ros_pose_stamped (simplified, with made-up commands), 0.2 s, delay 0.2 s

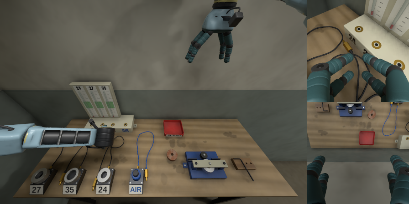R 532 -204 457, 0 0 -100, 0 100 0, 112, tips 19 -66 131, 19 66 131, -19 66 131, -19 -66 131. L 458 299 67, 49 53 -70, 75 -66 2, 15, tips 19 16 131, 19 -16 131, -19 -16 131, -19 15 131. Base. Camera 138 0 581, 75 -1 -66, -1 -100 0
right_pose: {position: {x: 0.5321, y: -0.2038, z: 0.4571}, orientation: {x: 0.000, y: -1.000, z: 0.001, w: 0.001}}
right_gripper: {position: 0.1117}
right_thumb: {thumb_x: 0.0186, thumb_y: -0.0658, thumb_z: 0.1312}
right_index: {index_x: 0.0186, index_y: 0.0657, index_z: 0.1312}
right_middle: {middle_x: -0.0186, middle_y: 0.0657, middle_z: 0.1312}
right_ring: {ring_x: -0.0186, ring_y: -0.0657, ring_z: 0.1312}
left_pose: {position: {x: 0.4580, y: 0.2994, z: 0.0666}, orientation: {x: -0.837, y: -0.383, z: -0.360, w: 0.151}}
left_gripper: {position: 0.0149}
left_thumb: {thumb_x: 0.0186, thumb_y: 0.0155, thumb_z: 0.1313}
left_index: {index_x: 0.0186, index_y: -0.0155, index_z: 0.1311}
left_middle: {middle_x: -0.0186, middle_y: -0.0157, middle_z: 0.1309}
left_ring: {ring_x: -0.0186, ring_y: 0.0153, ring_z: 0.1311}
base: {forward: 0.0000, left: 0.0000, turn_left: 0.000}

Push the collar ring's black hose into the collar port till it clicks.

right_pose: {position: {x: 0.5320, y: -0.2037, z: 0.4571}, orientation: {x: 0.000, y: -1.000, z: 0.000, w: 0.001}}
left_pose: {position: {x: 0.4584, y: 0.2993, z: 0.0601}, orientation: {x: -0.841, y: -0.365, z: -0.365, w: 0.162}}
left_gripper: {position: 0.0147}
left_thumb: {thumb_x: 0.0186, thumb_y: 0.0162, thumb_z: 0.1313}
left_index: {index_x: 0.0186, index_y: -0.0159, index_z: 0.1311}
left_middle: {middle_x: -0.0186, middle_y: -0.0158, middle_z: 0.1309}
left_ring: {ring_x: -0.0186, ring_y: 0.0150, ring_z: 0.1309}
